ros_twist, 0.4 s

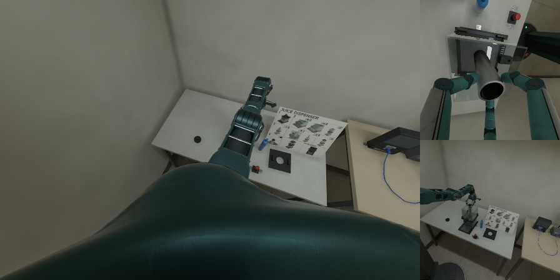R 564 -313 322, -17 21 -96, -62 74 27, 49, tips 0 -32 153, 28 16 152, -29 17 153. Base. Camera 94 -9 992, 47 -7 -88, -15 -99 0

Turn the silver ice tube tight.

twist: {linear: {x: -0.003, y: 0.000, z: 0.001}, angular: {x: 0.04, y: -0.02, z: -2.04}}
gripper: {position: 0.029}
thumb: {thumb_x: 0.000, thumb_y: 0.064, thumb_z: -0.028}
index: {index_x: -0.069, index_y: -0.039, index_z: -0.042}
middle: {middle_x: 0.082, middle_y: -0.046, middle_z: -0.042}
cmd_vel: {linear: {x: 0.000, y: 0.000}, angular: {z: 0.000}}
